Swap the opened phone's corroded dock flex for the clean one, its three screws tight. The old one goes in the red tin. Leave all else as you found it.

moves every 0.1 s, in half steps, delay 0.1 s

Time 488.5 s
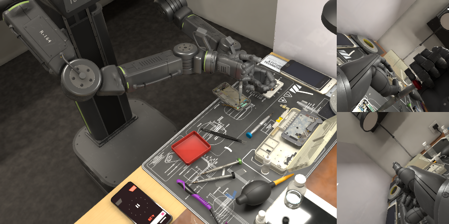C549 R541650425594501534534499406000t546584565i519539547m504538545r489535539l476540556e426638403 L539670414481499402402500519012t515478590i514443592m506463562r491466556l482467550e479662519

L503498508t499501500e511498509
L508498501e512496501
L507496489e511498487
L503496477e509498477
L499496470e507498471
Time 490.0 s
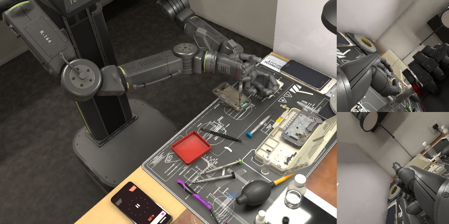C549 R541650425594501534534499406000t546584565i519539547m504538545r489535539l476539555e426638403 L540670410481499402402500519013t514478590i514443592m506463562r491466556l482467550e482662516

R498498498502500500500l500500499
R500498496
R499498494504500502500
R499498494504500502500
Rl500500499
R498498498502500500500
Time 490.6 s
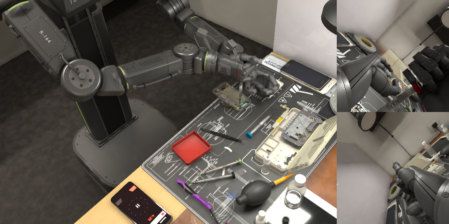C549 R541650425594501535535501406000t546584565i519539547m504538545r489535539l476539555e426638403 L540670410481499402402500519013t514478590i514443592m506463562r491466556l482467550e482662516

hold
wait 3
Rl500500499
hold
hold
R498500500
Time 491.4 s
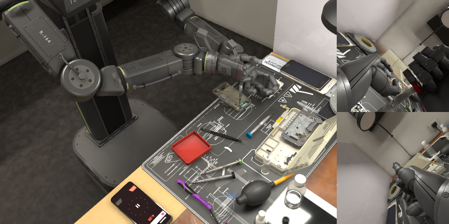C549 R541650424594501535535502406000t546584565i519539547m504538545r489535539l476539555e426638403 L540670410481499402402500519013t514478590i514443592m506463562r491466556l482467550e482662516

hold
hold
hold
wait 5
L492498501
L486496502
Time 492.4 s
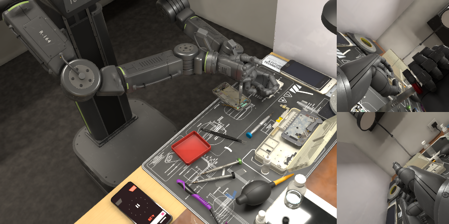C549 R541650424594501535535502406000t546584565i519539547m504538545r489535539l476539555e426638403 L540670410481499402402500519013t514478590i514443592m506463562r491466556l482467550e482662516

L486498504
L491498509
L497500512
L500500514
L500500514
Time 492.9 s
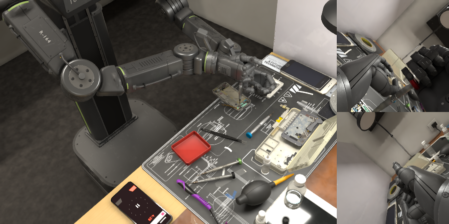C549 R541650424594501534534502406000t546584565i519539547m504538545r489535539l476538555e426638403 L539670411481499402402500519012t514478590i514443592m506463562r491466556l482467550e481662518

L499498512
L497498512
L497500512
L498500514t500501501
L499500512
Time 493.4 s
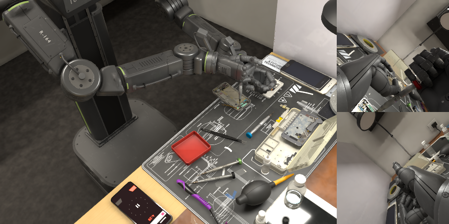C549 R541650424594501534534502406000t546584565i519539547m504538545r489535539l476538555e426638403 L539670414481499402402500519012t514477590i514443592m506463562r491466556l482467550e480662520

L503498508t501501501
L508498501
L509498489
L505496477
L499496470t499500499
